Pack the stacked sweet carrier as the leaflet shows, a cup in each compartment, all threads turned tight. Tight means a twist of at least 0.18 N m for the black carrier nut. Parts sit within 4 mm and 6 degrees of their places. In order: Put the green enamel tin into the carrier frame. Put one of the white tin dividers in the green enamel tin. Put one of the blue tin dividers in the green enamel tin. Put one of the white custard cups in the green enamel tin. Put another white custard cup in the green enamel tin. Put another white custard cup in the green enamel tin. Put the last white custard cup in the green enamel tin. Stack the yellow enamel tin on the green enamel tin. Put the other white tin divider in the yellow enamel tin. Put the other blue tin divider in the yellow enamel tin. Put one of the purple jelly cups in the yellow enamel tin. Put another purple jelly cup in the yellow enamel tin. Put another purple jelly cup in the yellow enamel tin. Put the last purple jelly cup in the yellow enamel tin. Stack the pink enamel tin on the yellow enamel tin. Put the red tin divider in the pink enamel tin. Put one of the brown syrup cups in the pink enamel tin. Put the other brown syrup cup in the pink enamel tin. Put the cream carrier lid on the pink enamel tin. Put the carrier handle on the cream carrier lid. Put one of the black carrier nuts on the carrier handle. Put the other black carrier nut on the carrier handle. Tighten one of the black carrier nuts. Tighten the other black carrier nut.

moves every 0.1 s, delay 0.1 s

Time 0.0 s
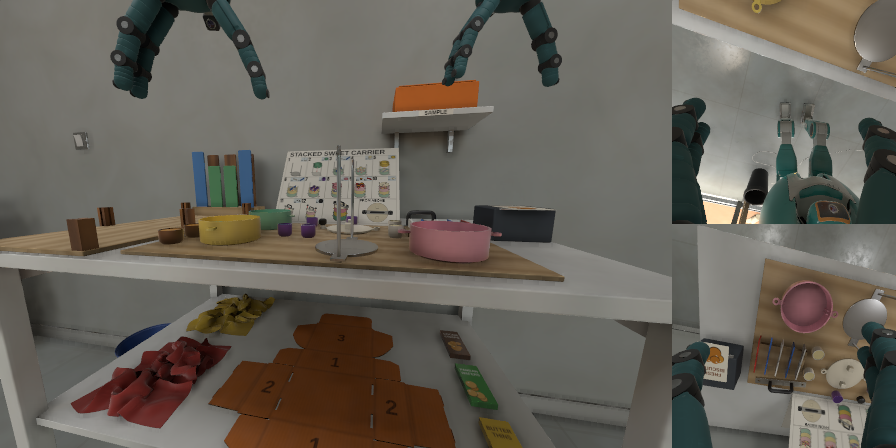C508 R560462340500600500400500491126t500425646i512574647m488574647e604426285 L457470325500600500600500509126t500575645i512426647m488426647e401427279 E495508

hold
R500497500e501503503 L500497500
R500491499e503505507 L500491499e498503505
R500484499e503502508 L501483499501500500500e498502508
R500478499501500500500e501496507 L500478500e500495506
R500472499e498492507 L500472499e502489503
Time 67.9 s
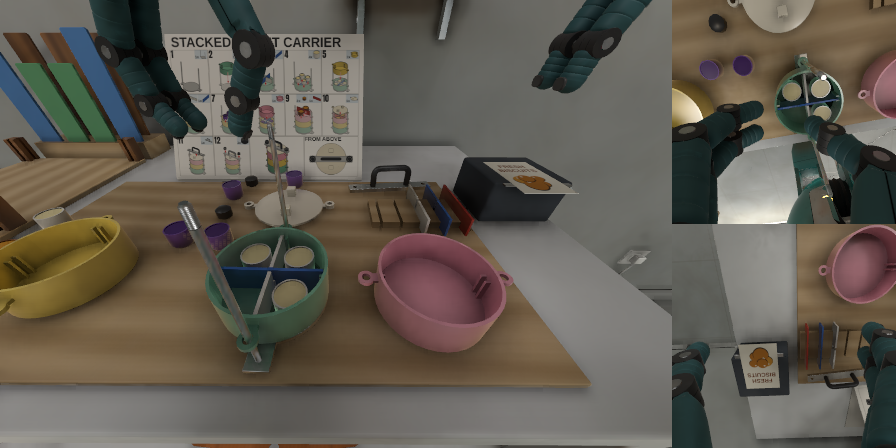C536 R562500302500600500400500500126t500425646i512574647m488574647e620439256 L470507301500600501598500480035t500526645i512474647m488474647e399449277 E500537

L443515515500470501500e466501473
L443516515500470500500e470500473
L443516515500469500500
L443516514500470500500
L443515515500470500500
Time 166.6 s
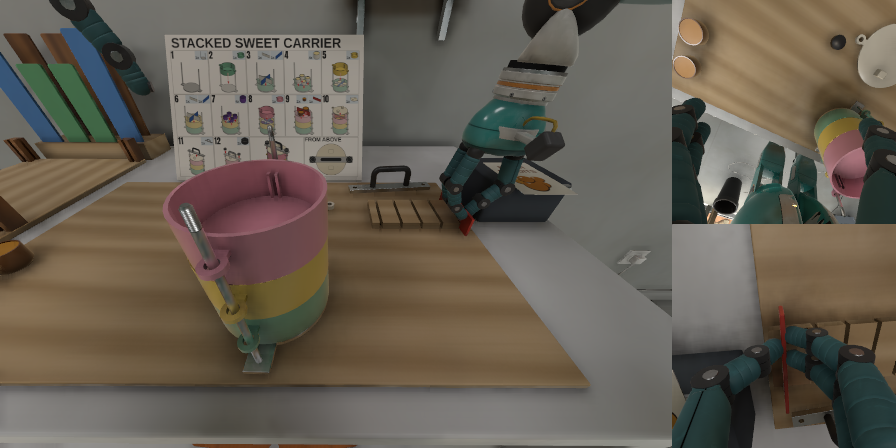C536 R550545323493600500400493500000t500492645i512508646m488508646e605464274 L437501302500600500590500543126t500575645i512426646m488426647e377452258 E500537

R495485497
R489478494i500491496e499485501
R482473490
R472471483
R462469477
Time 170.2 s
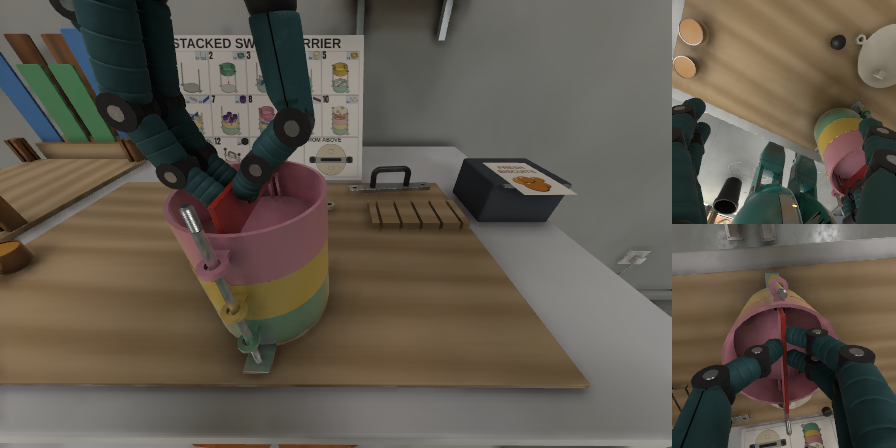C536 R483515284489599501401489503000t500492645i512508646m488508647e563446288 L437501302500600500590500543126t500575645i512426646m488426647e377452258 E500537

R500505500
R500505500
R500505500
R500505500
R500506500
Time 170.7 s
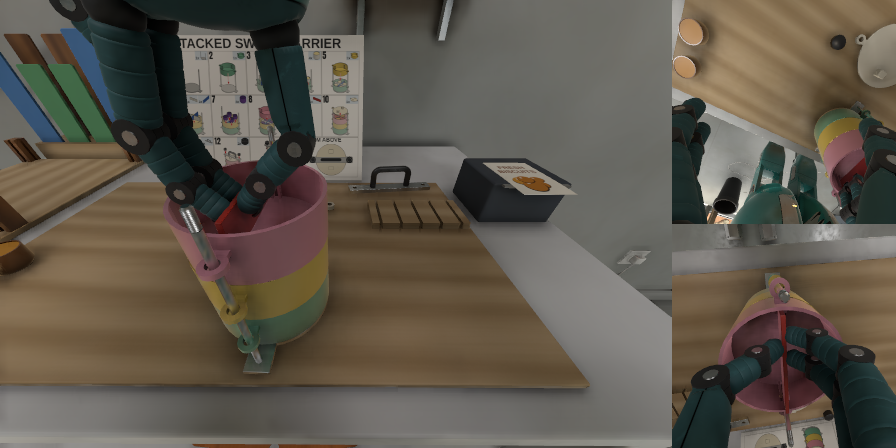C536 R483517284489599501401489503000t500492645i512508646m488508647e563448288 L437501302500600500590500543126t500575645i512426646m488426647e377452258 E500537

R500506500
R500505500
R500505500
R500505500
R500505500
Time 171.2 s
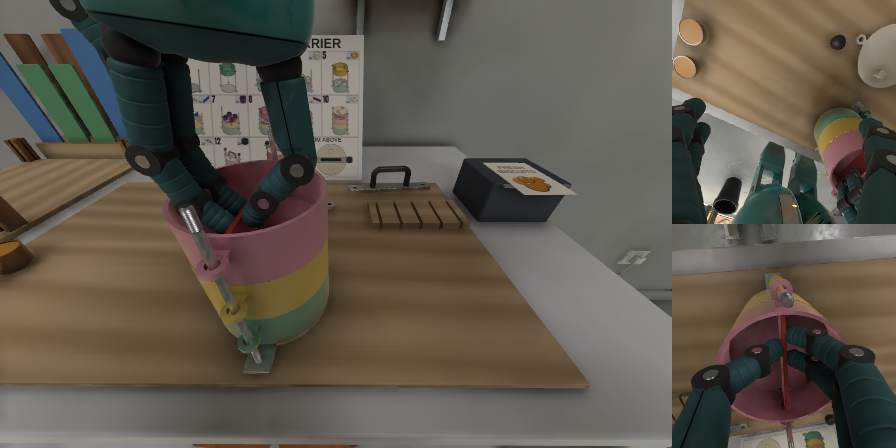C536 R483520284489599501401489503000t500492645i512508646m488508647e563450288 L437501302500600500590500543126t500575645i512426646m488426647e377452258 E500537

hold
R500500500t500511495
hold
hold
hold
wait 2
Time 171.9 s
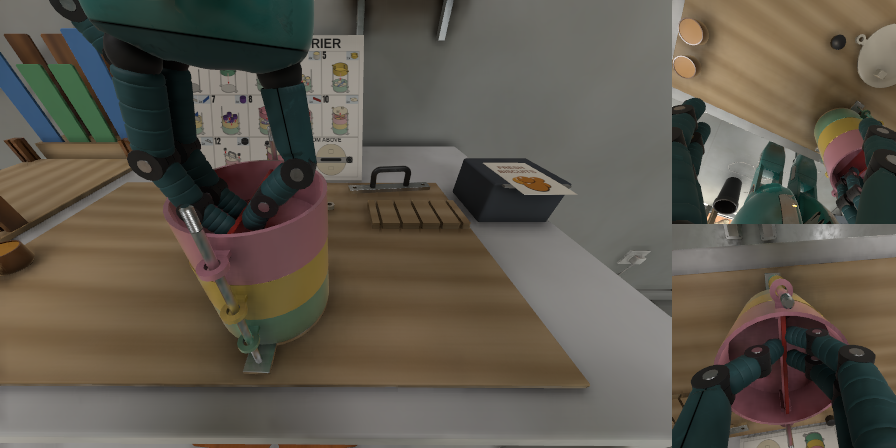C536 R483520284489599501401489503000t500492645i512508646m488508647e563450289 L437501302500600500590500543126t500575645i512426646m488426647e377452258 E500537

L499499500t500499500i500501500
Rt500505498i500496498m500495498 L497496500500499500500t500491500i500510500m500509500
Rt500499500i500501500m500501500 L494493500t500488500i500512500m500512500
Rt500498500i500502500m500502500 L489496500500498500500t500489500i500512500
R500499500t500497500i500503500m500503500 L485502500500496500500t500491499i500511499m500510499
R501493500t500496500i500504500m500504500 L480509500500495500500t500493500i500512500m500510500
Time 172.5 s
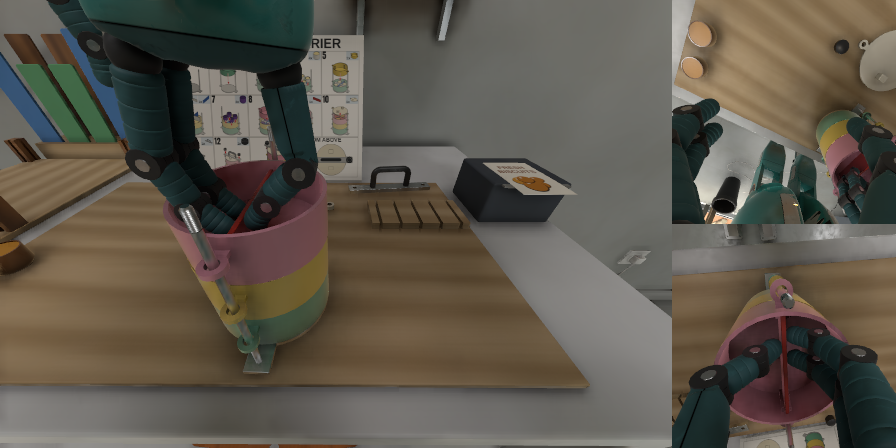C536 R483520284489599501401489503003t500490645i512510646m488509647e562450289 L433499302500600500589500545107t500563646i512439647m488438647e376451256 E500537

R503485501t500497500i500503500 L475515500500495500500t500494500i500512500m500511500
R511479503m500503500 L470521499500494500500t500494500i500513500m500512500
R521476505500500499500t500499500 L468525499500493500500t500493500i500512500m500511500
R535481508500500498500t500499500 L466527499500492501500t500493500i500512500m500511500
R546487511500500498500 L465528500500492501500t500492500i500512500m500512500
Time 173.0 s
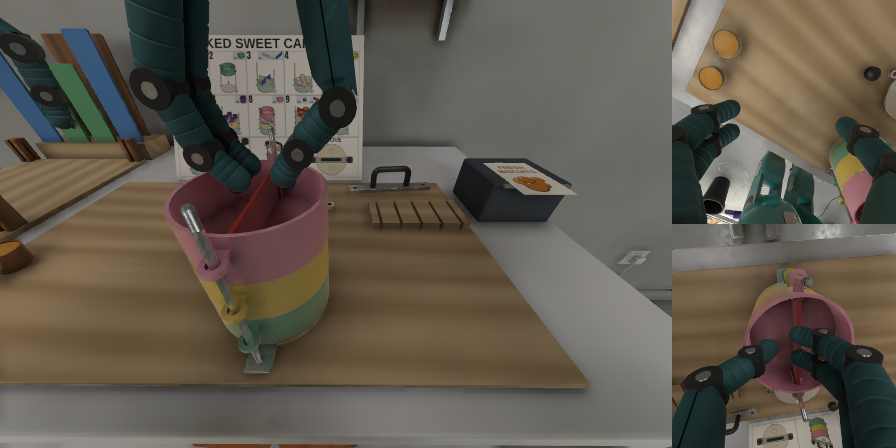C536 R492510286490599501401490503010t500486645i512513646m488513647e572444286 L416511302500600500582500557078t500552646i512458647m488456647e368453244 E500537

R553491513500500498500e548493486 L465528500500492500500t500491500i500511500m500512500
R556492513500500497500e548493482 L466527500500492500500t500491500i500505500m500510500
R557493513500500497500e547495479 L469526499500493501500t500491500i500504500m500505500
R556493513499500497500e544497476 L473525499500494501500t500490500m500504500
R557493514499500497500e541498474 L477523500500495500500t500500499i500501500m500502500
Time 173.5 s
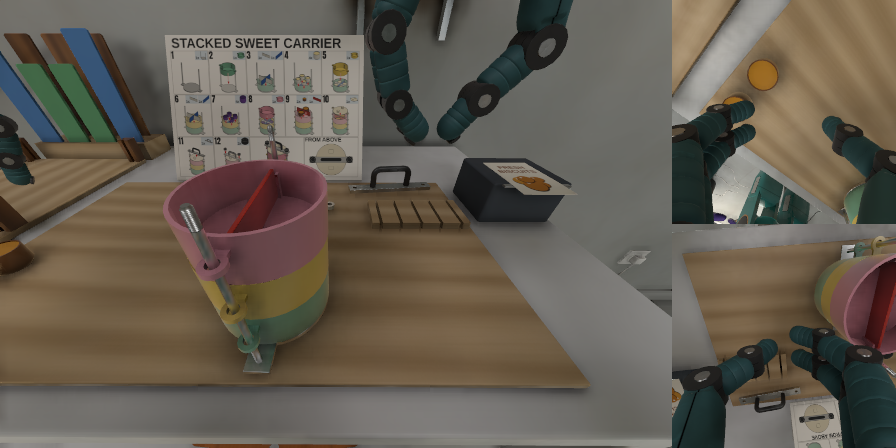C536 R520506292493600501400493503010t500486645i512513646m488514647e594442279 L400524301500600500574500567056t500541646i512467647m488467647e365455237 E500537

R556492514500500497500e538496472 L482519500501496500500t500496499i500506499m500506499
R556494513500500497500e534498472 L488518499t500497500i500501500m500501500
R554493513500500497500e530497472 L492512500500498501500t500495500
R548493512 L496506501t500495500
R541495510499500498500 L499503500500500500500i500502500m500502500
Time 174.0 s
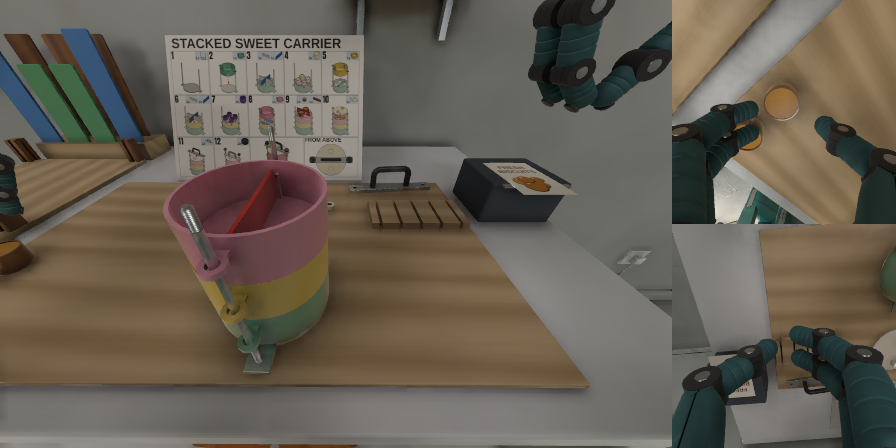C536 R552502300498600500400498503010t500486645i512513646m488514647e617441261 L392533302500600500570500571047t500534645i512470647m488470647e364457235 E500537

R530496507500500498500 Lt500492499i500506499m500506499
R519498505 Lt500499500i500499500m500499500
R509499503
R503499501500500499500
hold
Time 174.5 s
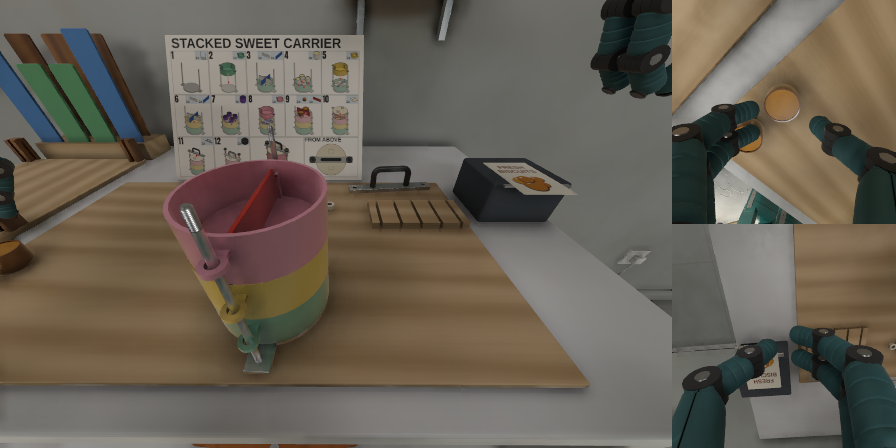C536 R562501302499600500400499503010t500486645i512513646m488514647e620440256 L392533302500600500570500571043t500531645i512470646m488470647e364457235 E500537

hold
L501507499
L501515499
L501520499
L500519500
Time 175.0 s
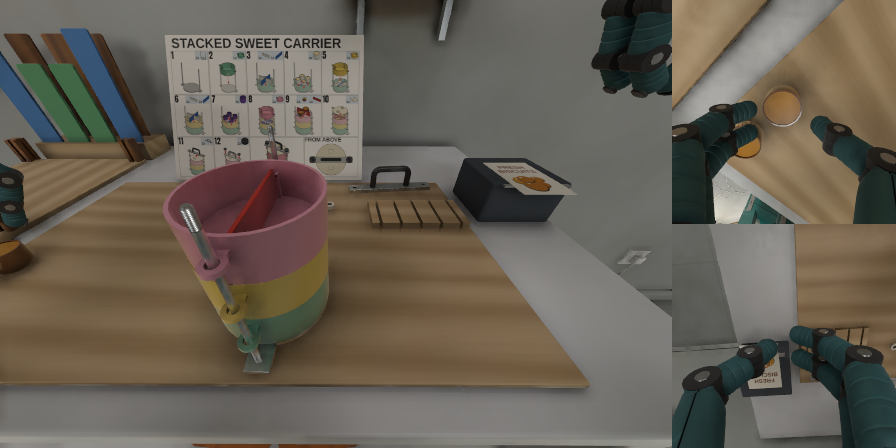C536 R562500302500600500400500503010t500486645i512513646m488514647e620440256 L393538301500600500570500571045t500532645i512469646m488469647e364458236 E500537

L500517500
L500513500
L500507500
hold
hold
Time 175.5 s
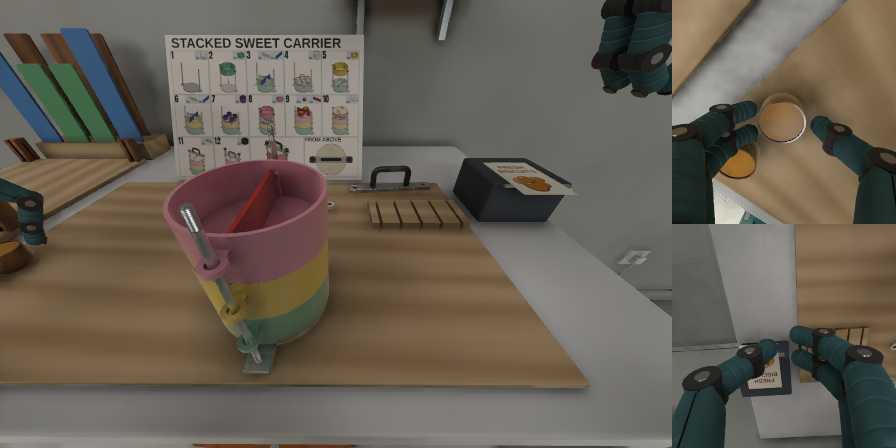C536 R562500302500600500400500503010t500486645i512513646m488514647e620440256 L393544301500600500570500571045t500532645i512469646m488469647e364462237 E500537

L500500499t500496500i500504500m500505500
Li500505500
Lt500496500m500505500
Lt500496500i500505500m500505500
Lt500496500i500505500m500505500
Lt500501500i500499500m500502500
Lt500494499i500504499m500504499
Lt500488496i500508497m500509497
L500499500t500482494i500513496m500512496
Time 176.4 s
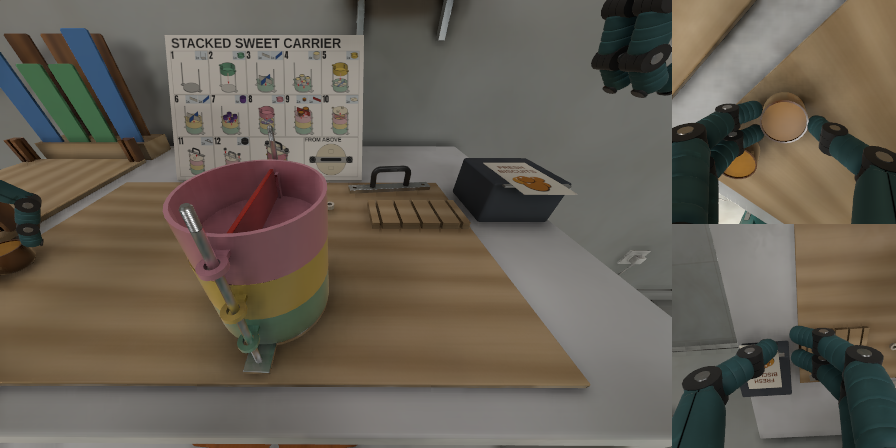C536 R562500302500600500400500503010t500486645i512513646m488514647e620440256 L393544301500600500570500571036t500528645i512474647m488476647e364462237 E500537

L503491500500499500500t500484495m500512496
L509481500500497500500t500484495i500513497m500513496
L522473498500493500500
L536470496500488500500
L546471494500485500500e506492513
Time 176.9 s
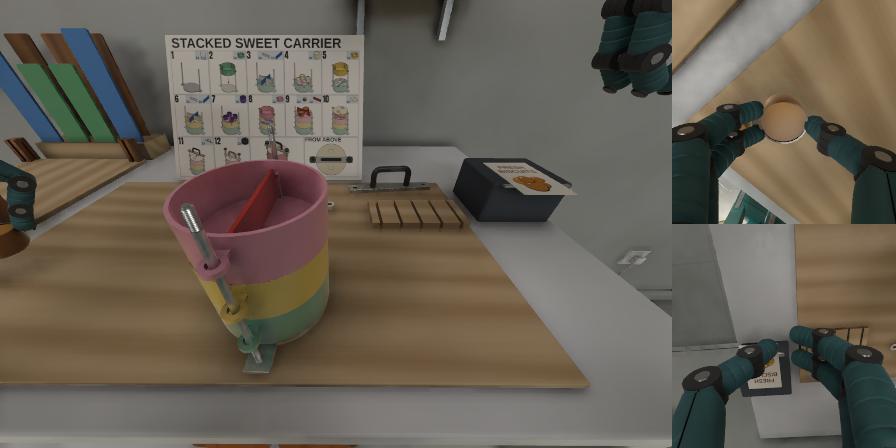C536 R562500302500600500400500503010t500486645i512513646m488514647e620440256 L399536300500600500564500576033t500527645i512475646m488476647e364459237 E500537

L552472493500483499500
L554473493500482499500
L555473493499481500500
L555473493499481500500
L554473493500482499500
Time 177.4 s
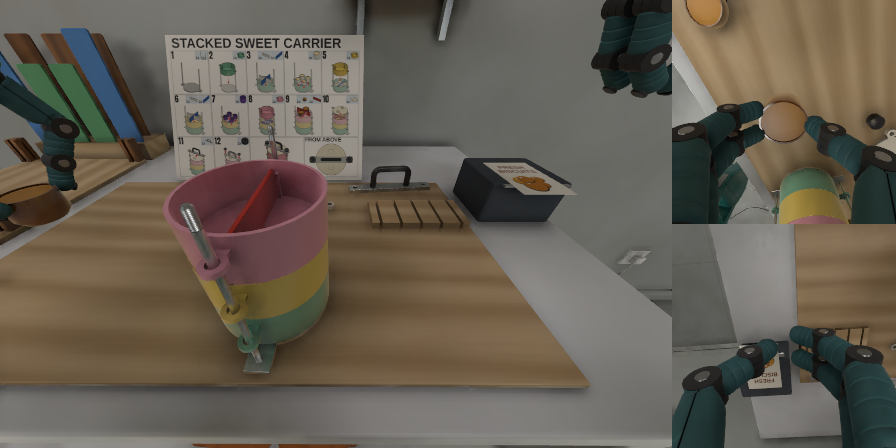C536 R562500302500600500400500503010t500486645i512513646m488514647e620440256 L431519296500600500533500594033t500527645i512475646m488476647e372458251 E500537

L554473493500482499500
L555473493499481499500e532493537
L555476493499481500500
L554480493500482500500
L548491493500483500500
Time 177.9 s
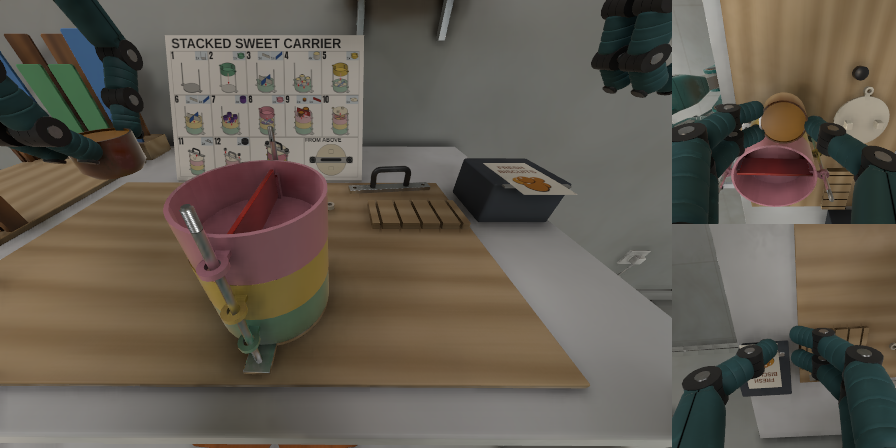C536 R562501302500600500400500503010t500486645i512513646m488514647e620440256 L458507293500600500503500600033t500527645i512475646m488476647e385456267 E500537

L540500494500486499500
L529507496500490499500
L519509497500493500500
L509506499
L502502500500499499500
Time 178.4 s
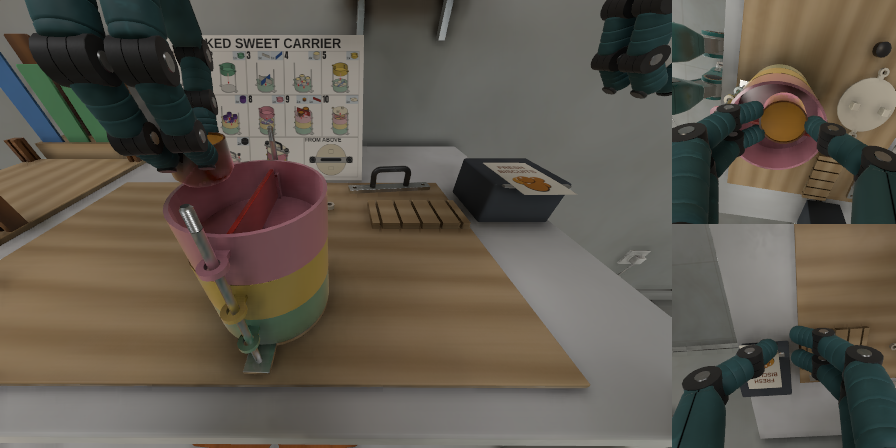C536 R562501302500600500400500503010t500486645i512513646m488514647e620440256 L475508290500600500482500598033t500527645i512475646m488476647e402457279 E500537

L500500500
hold
L500501500
L501508500
L501515499500501500500
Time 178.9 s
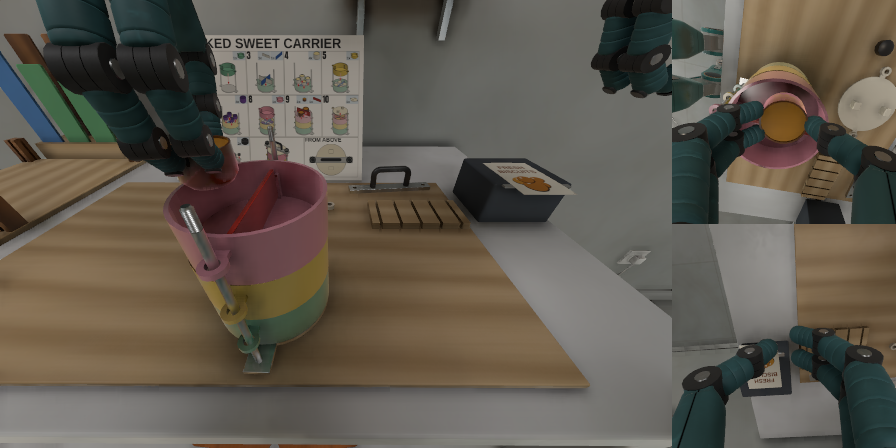C536 R562501302500600500400500503010t500486645i512513646m488514647e620440256 L475509290501600500482500598033t500527645i512475646m488476647e401457279 E500537

L500517499
L500517500
L500514500
L500510499
L500505500
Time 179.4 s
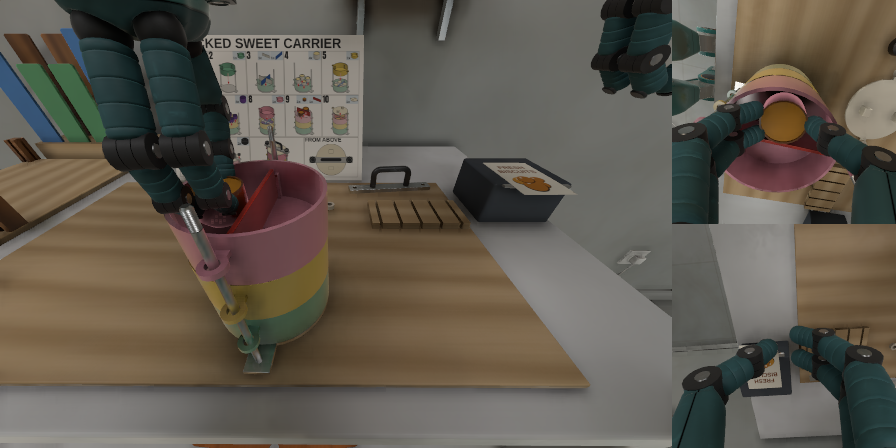C536 R562501302500600500400500503010t500486645i512513646m488514647e620440256 L475517290501600500483500599033t500527645i512475646m488476647e401463279 E500537

L500502500
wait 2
Lt500492498i500506498m500506498
Lt500501500i500501500m500501500
Lt500502500i500498500m500498500
Lt500502500i500497500m500497500
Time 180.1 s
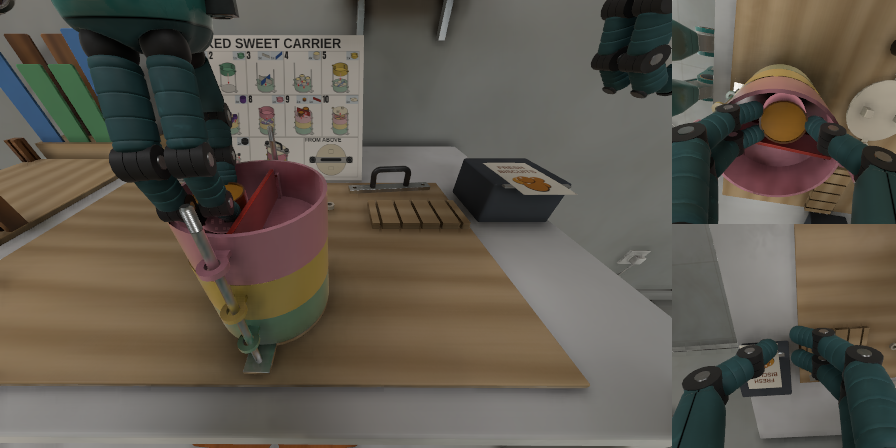C536 R562501302500600500400500503010t500486645i512513646m488514647e620440256 L475518290501600500483500599035t500527645i512475646m488476647e401463279 E500537

Lt500501500
hold
L499495500t500499500m500498500
L498487500t500499500m500498500
L492481500500501501500t500501500
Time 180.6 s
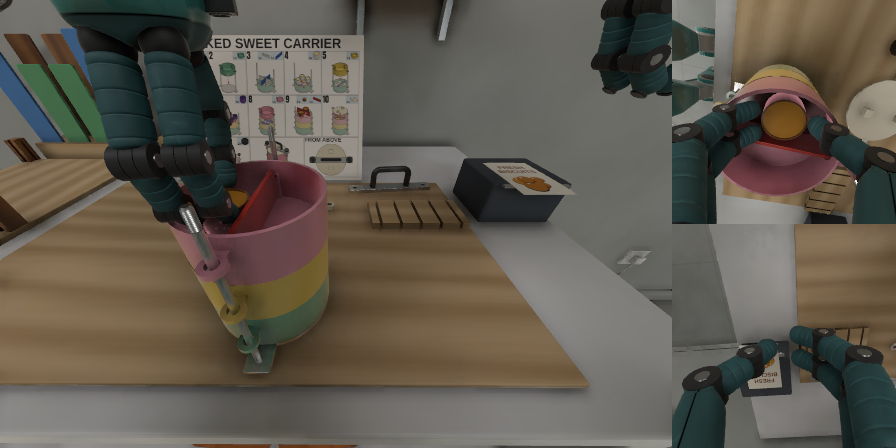C536 R562501302500600500400500503010t500486645i512513646m488514647e620440256 L475517290501600500483500599040t500529645i512472646m488473647e401463279 E500537

L483479499500503500500t500501500
L470485498500505500500
L456496498500506500500
L446506497499507500500
L442513497499509500500e455496457
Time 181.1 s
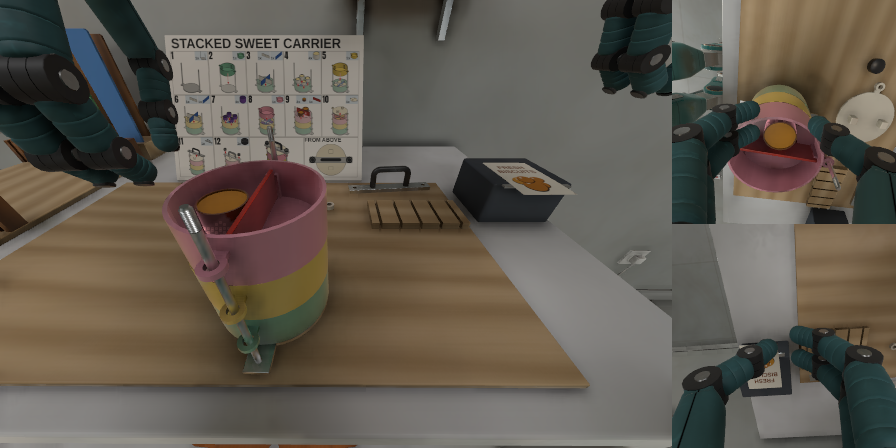C537 R560502301500600500400500503010t500486645i512513646m488514647e618441255 L457511288500600500491500600041t500530645i512472646m488471647e382459266 E500537

L441518496500509501500i500499500
L440519496500509501500
L440518496500509501500
L440518497500509500500
L440519497500509500500
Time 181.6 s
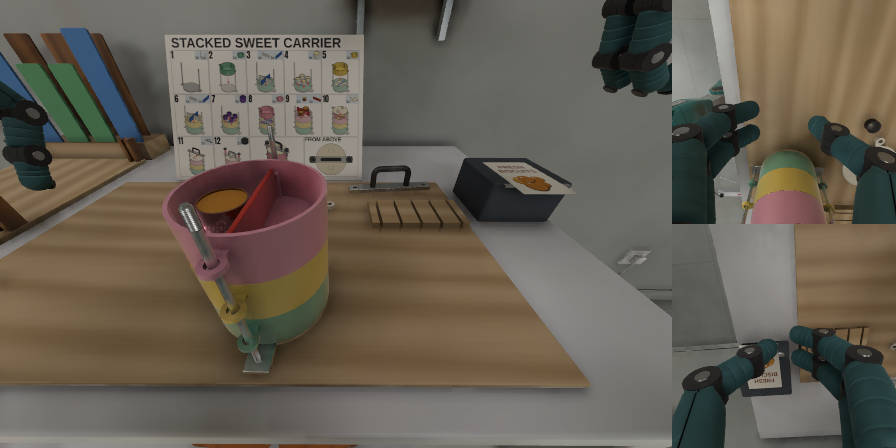C536 R562500302500600500400500503010t500486645i512513646m488514647e620440256 L430518287500600500506500600041t500530645i512471646m488471647e368455245 E500537

L441519497500509501500
L445518496500509501500
L452519497501508501500
L464518498501506501500
L477516498500503500500
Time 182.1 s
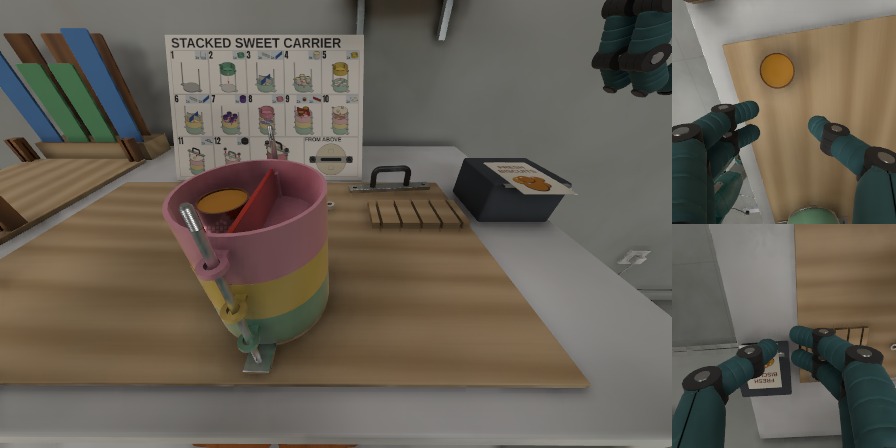C536 R562500302500600500400500503010t500486645i512513646m488514647e620440256 L399529285500600500522500598041t500530645i512471646m488471647e362449225 E500537

L488512499500502500500
hold
hold
hold
hold
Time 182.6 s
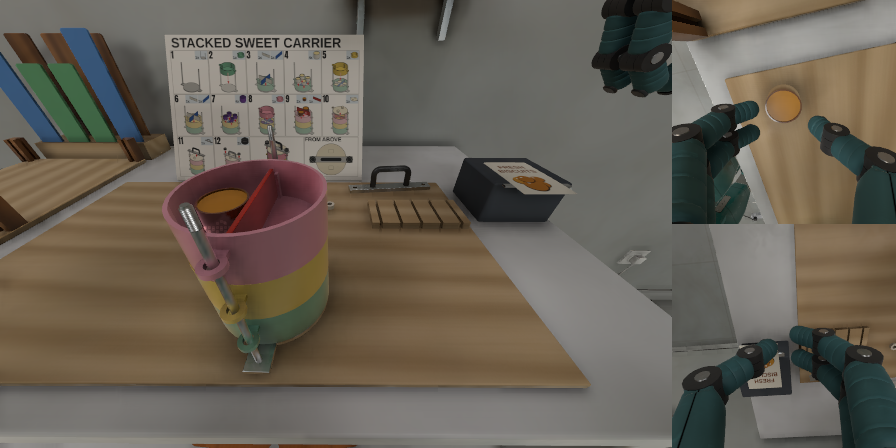C536 R562500302500600500400500503010t500486645i512513646m488514647e620440256 L393533285499600500525500597041t500530645i512471646m488471647e361448223 E500537

L501507500t500502500i500498500m500498500
L502515500500500499500
L501519500
L500520500
L500517500
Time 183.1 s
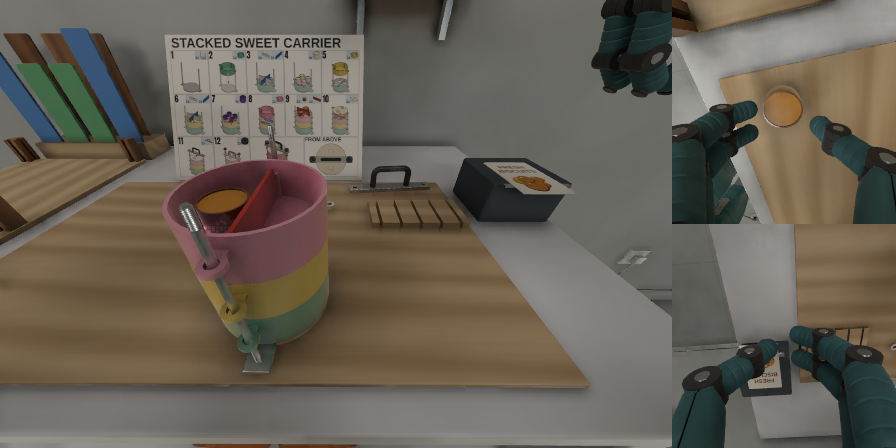C536 R562500302500600500400500503010t500486645i512513646m488514647e620440256 L393539285500600500526500597044t500531645i512469646m488470647e361451224 E500537

L500513500
L500507500
hold
hold
hold
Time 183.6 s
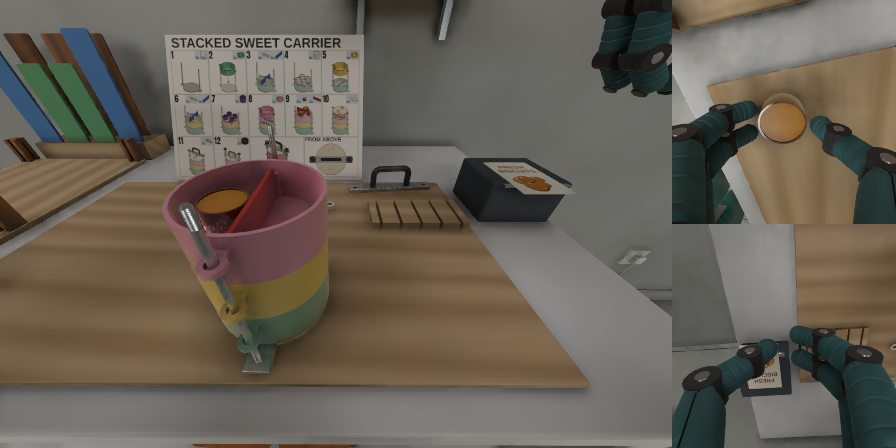C536 R562500302500600500400500503010t500486645i512513646m488514647e620440256 L393544285500600500525500597045t500532645i512469646m488469647e361454226 E500537

Lt500496500i500505500m500505500
hold
Lt500496500m500505500
Lt500496500i500505500m500505500
Lt500501500i500505500m500505500
Lt500498500i500502500m500502500
Lt500491498i500505498m500506498
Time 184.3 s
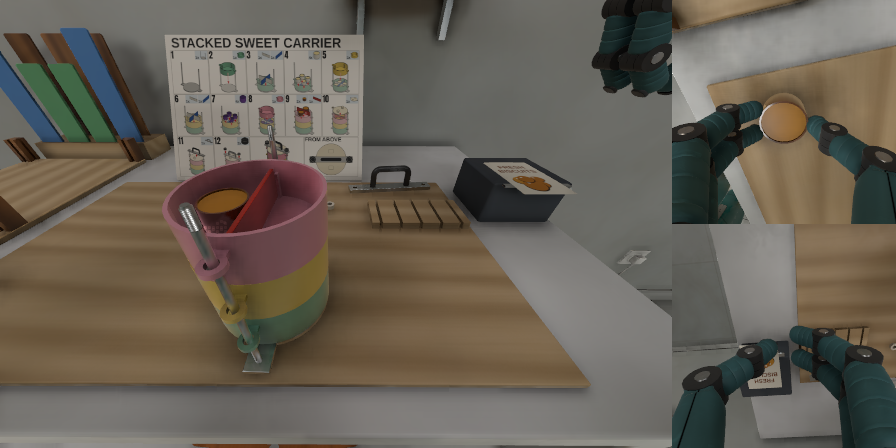C536 R562500302500600500400500503010t500486645i512513646m488514647e620440256 L393544285500600500525500597037t500529645i512475647m488475647e361454226 E500537

Lt500484495i500509497m500509497
L502495500t500483494i500511496m500511496
L505486500t500483495i500512497m500513497
L515477501i500513497m500513496
L528472502e504493509
L540470503e505498516
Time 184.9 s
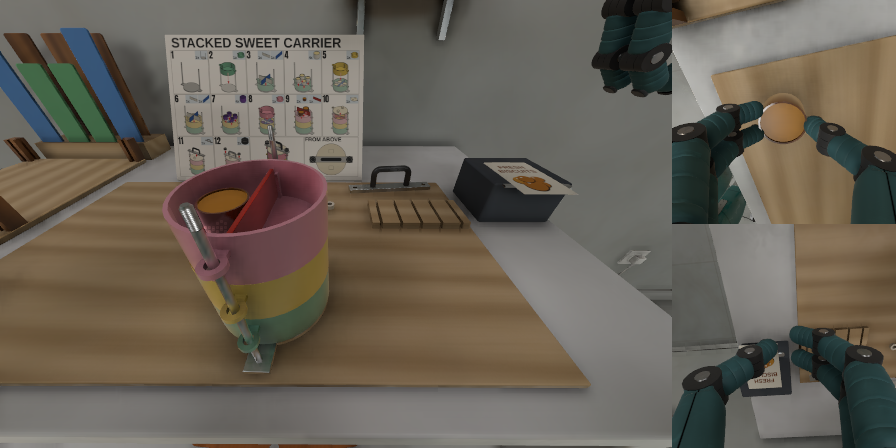C536 R562500302500600500400500503010t500486645i512513646m488514647e620440256 L398537285500600500525500597033t500526645i512475646m488475647e362451227 E500537

L549471503e506504523
L553474502
L554472503
L554471503
L554473502
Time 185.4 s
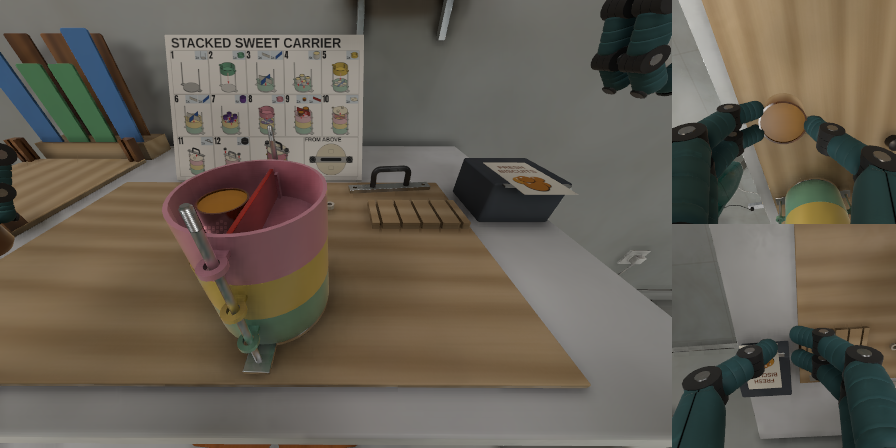C536 R562500302500600500400500503010t500486645i512513646m488514647e620440256 L422523286500600500525500597033t500526645i512475647m488476647e366454239 E500537

L554473503
L554473503e533499545
L555474503e538495544
L556478503e543495543
L558485502
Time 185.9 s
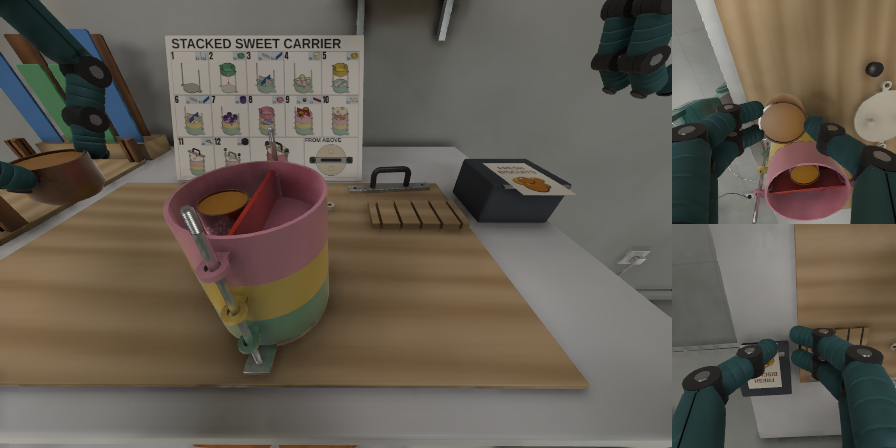C536 R562501302500600500400500503010t500486645i512513646m488514647e620440256 L452508288500600500526500597033t500526645i512475647m488476647e382455263 E500537

L559493502
L555500502
L548505502
L537508502
L525509501
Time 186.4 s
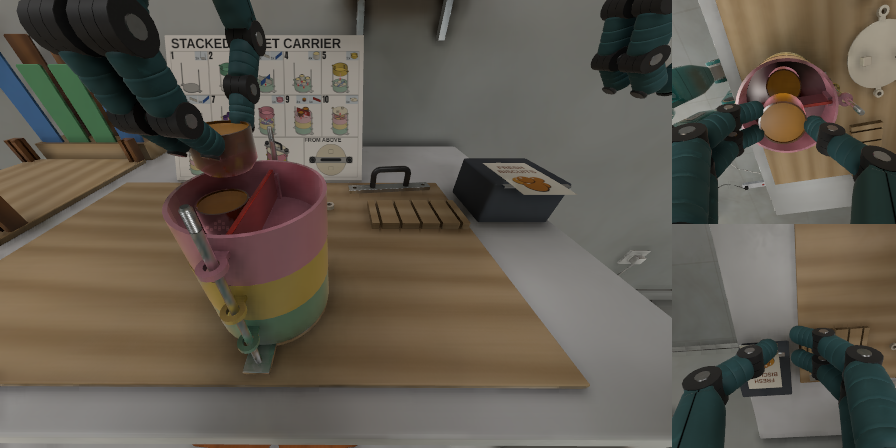C537 R560502301500600500400500503010t500486645i512513646m488514647e618441255 L480506289499600500526500597033t500526645i512475647m488476647e406457282 E500537

L514507501
hold
hold
L500500500
hold
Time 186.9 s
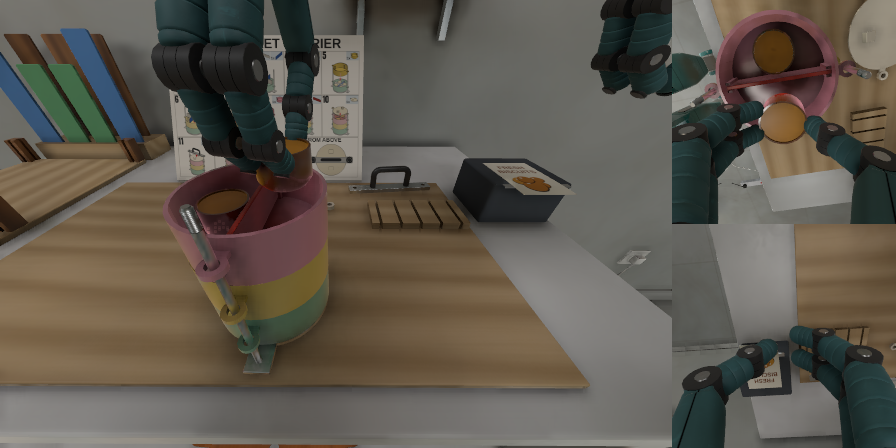C536 R562501302500600500400500503010t500486645i512513646m488514647e620440256 L489508290500600500526500597033t500526645i512475647m488476647e415457285 E500537

L500504500
L500511499499500499500
L500517498
L500518499500500500500
L500515500
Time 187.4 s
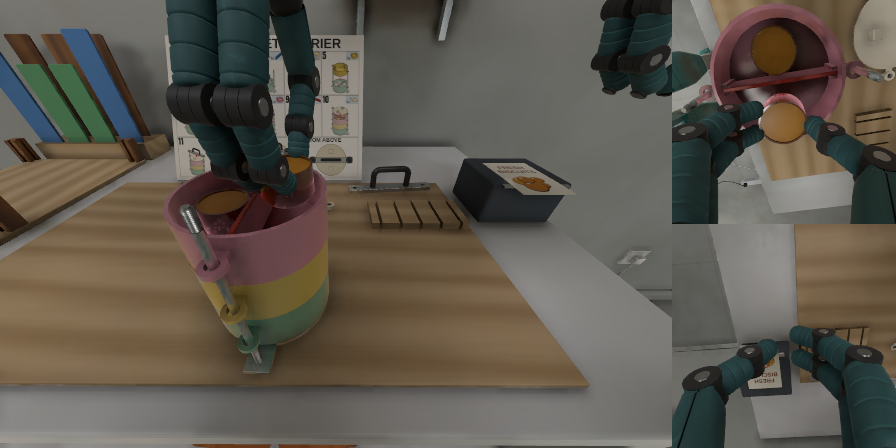C536 R562501302500600500400500503010t500486645i512513646m488514647e620440256 L489513289501600499526501597033t500526645i512475647m488476647e415460285 E500537

L500512499
L500508499
hold
hold
hold
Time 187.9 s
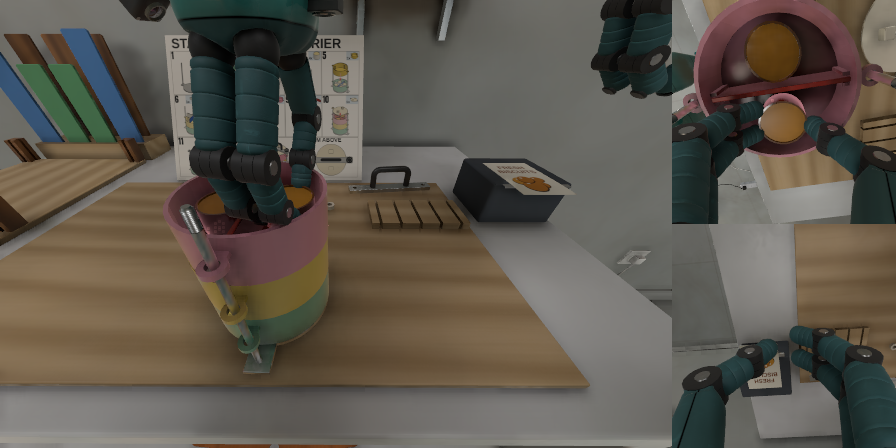C536 R562501302500600500400500503010t500486645i512513646m488514647e620440256 L489518289500600500525500597033t500526645i512475647m488476647e415463285 E500537

Lt500492498i500506498m500507498
Lt500501500i500501500m500501500
Lt500501500i500498500m500498500
Lt500502500i500497500m500497500
Lt500501500
hold
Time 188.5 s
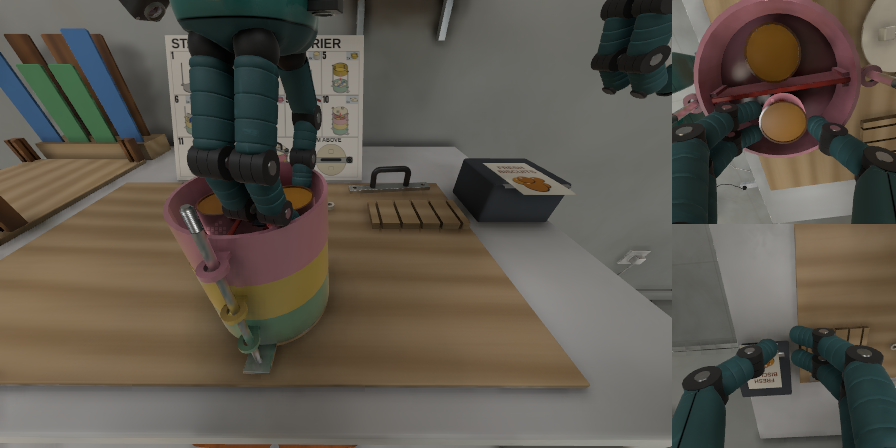C536 R562501302500600500400500503010t500486645i512513646m488514647e620440256 L489518289500600500525500597039t500529645i512472647m488473647e415463285 E500537

L500495500m500498500
L500487500
L500477501i500499500m500498500
L500467501
L500466500t500501500
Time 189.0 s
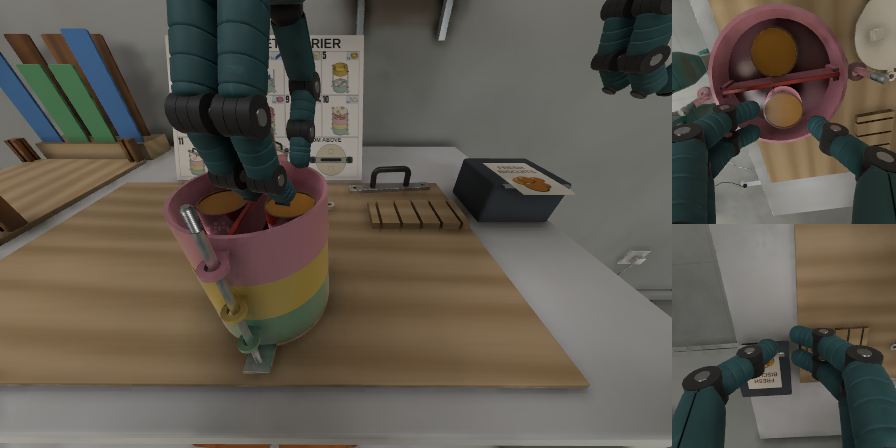C536 R562501302500600500400500503010t500486645i512513646m488514647e620440256 L489509289500600500526500597040t500529645i512471647m488471647e415458285 E500537

L500473500
L500484501
L500493500
hold
L500500500
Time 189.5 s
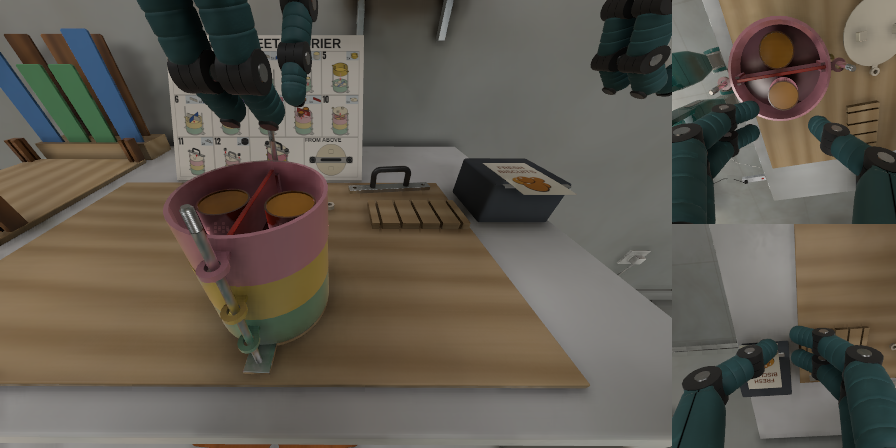C536 R562501302500600500400500503010t500486645i512513646m488514647e620440256 L489500289500600500526500597042t500530645i512471647m488471647e415453285 E500537

hold
L497501504500499500500t500509500i500492500m500492500
L490501511500498500500t500517500i500483500m500483500
L482502521500496500500t500522500i500478500m500478500
L475504532500494500500
L472509541500492500500
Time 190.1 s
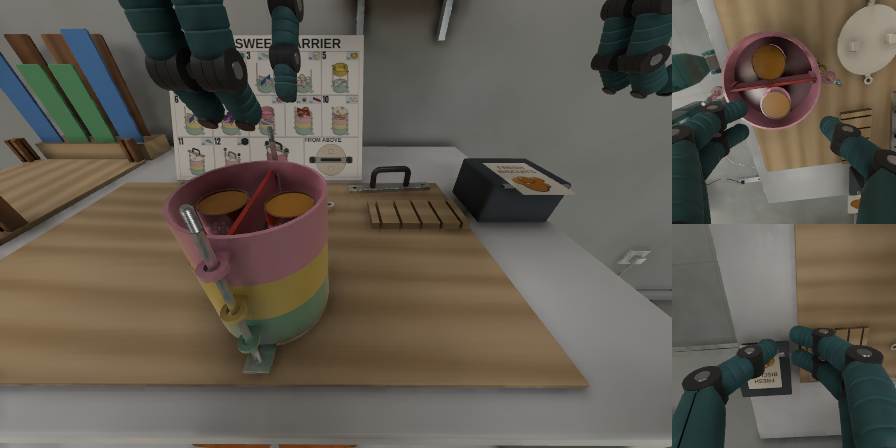C537 R560502301500600500400500503010t500486645i512513646m488514647e618441255 L483502293501600500522500597069t500544646i512458647m488458647e410455283 E500537

L475514547500492501500
L481521549501492501500
L488528548501492500500
L494535544501493500500
L499542538501494501500
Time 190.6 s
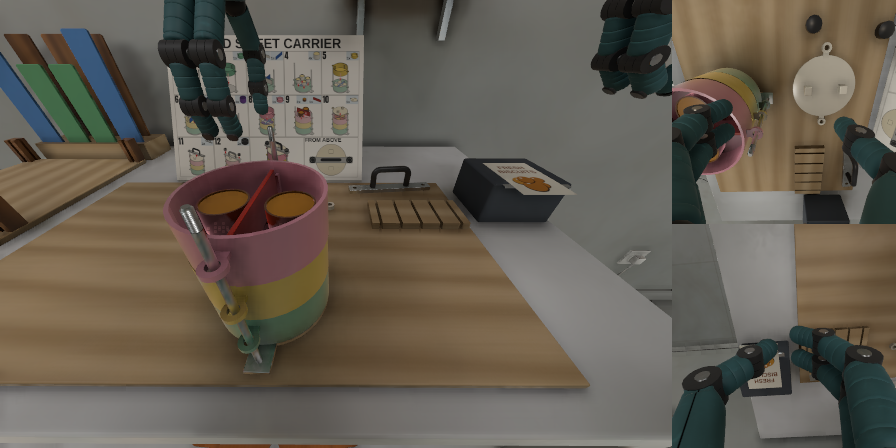C536 R562501302500600500400500503010t500486645i512513646m488514647e620440256 L473510319500600499507501600087t500553645i512448647m488448647e409459283 E500537

L502544530501496500500
L503541522501497500500
L503533515501498500500
L503524510501499500500
L501515505501499500500
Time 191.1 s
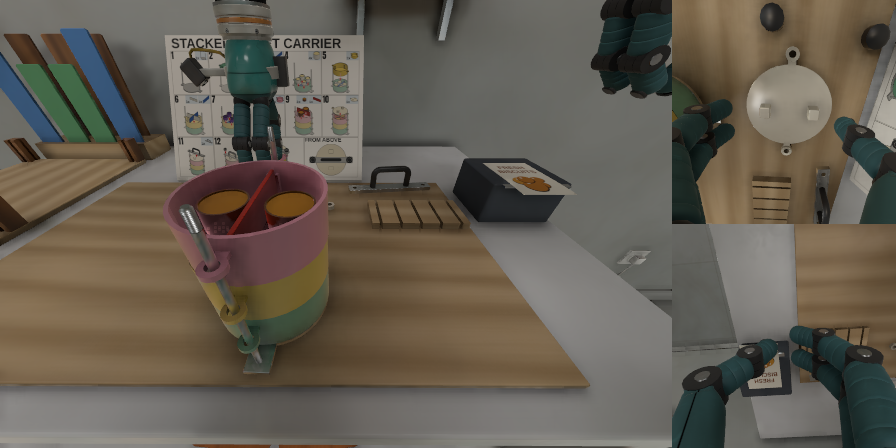C536 R562501302500600500400500503010t500486645i512513646m488514647e620440256 L473531334500600499500501600087t500553645i512448647m488448647e418470285 E500537

hold
L500501500
hold
hold
L506506500
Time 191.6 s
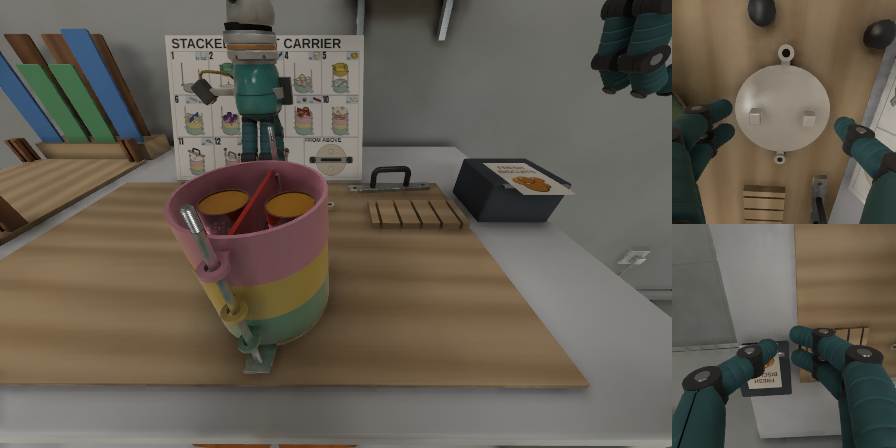C536 R562501302500600500400500503010t500486645i512513646m488514647e620440256 L474535335500600500499500600087t500553645i512448647m488448647e419472285 E500537

L511513500
L511518499
L508519500
L505518500
L501514500
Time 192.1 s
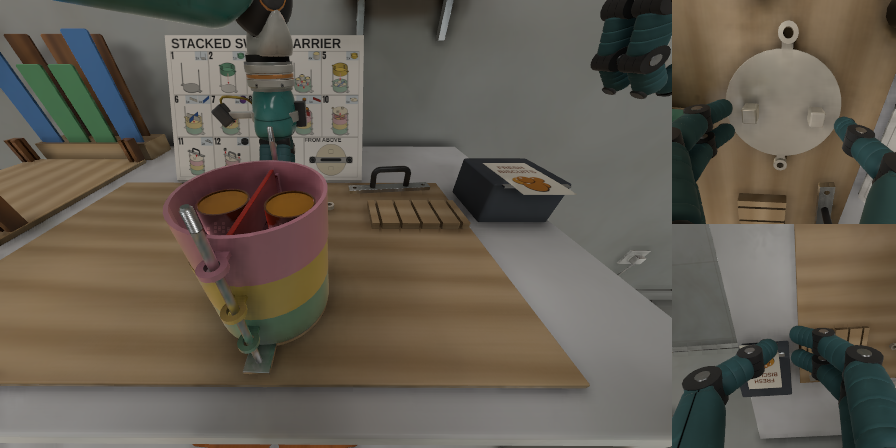C536 R562501302500600500400500503010t500486645i512513646m488514647e620440256 L478543335500600500499500600087t500553645i512448647m488448647e423476286 E500537

L500508500
hold
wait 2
Lt500492500i500508500m500508500
Li500512500m500512500
hold
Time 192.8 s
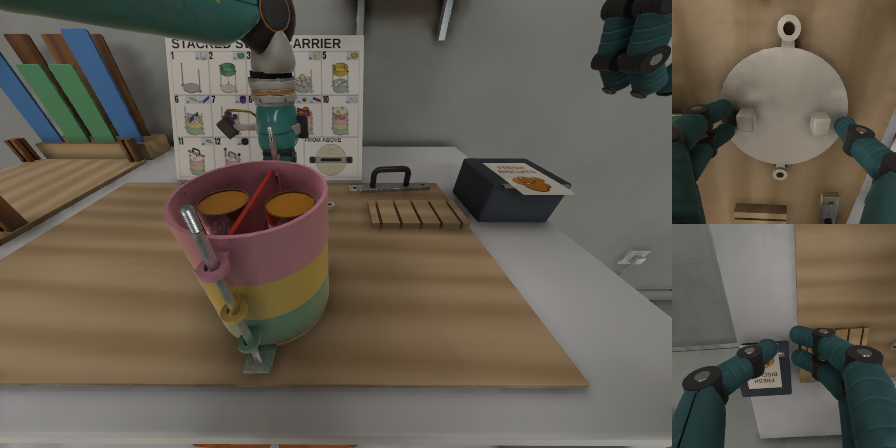C536 R562501302500600500400500503010t500486645i512513646m488514647e620440256 L478546335500600500499500600085t500552645i512449647m488449647e424478286 E500537

Lt500493500i500501500m500505500
Lt500501500i500501500m500501500
Lt500495500i500505500m500504500
Lt500490499i500511499m500509499
Lt500488499m500510499
L500494499500501499500t500485499i500512499m500512499
L499485498500502499500i500513499
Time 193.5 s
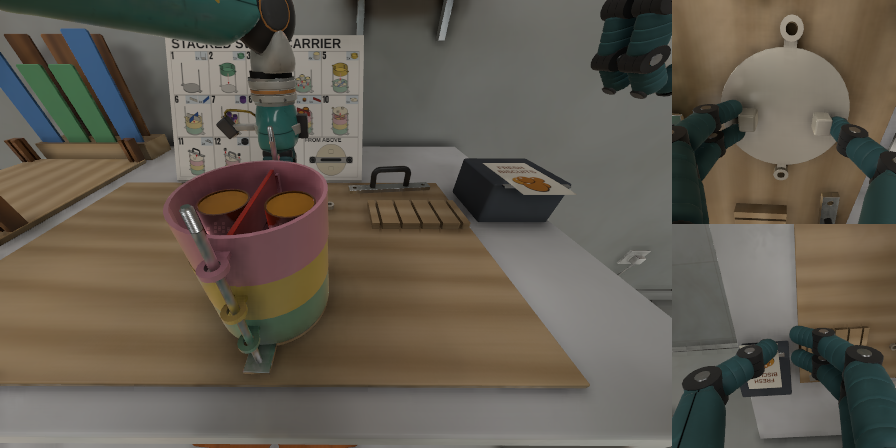C536 R562501302500600500400500503010t500486645i512513646m488514647e620440256 L478546335500600500499500600072t500547645i512457647m488458646e423477286 E500537

L496471496500505500500
L492458491500509500500m500509499
L488449486500513500500i500514499m500506499
L486445482500517500500
L486444481499519500500
